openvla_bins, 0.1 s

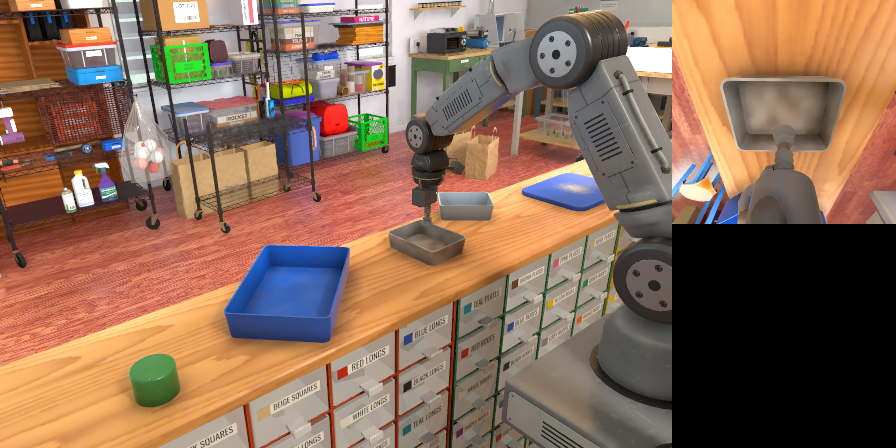R 197 0 1117, 5 92 40, 79 21 -58, 40. Camera 510, -4 -92 -39

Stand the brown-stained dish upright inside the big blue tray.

129 138 131 128 128 128 0
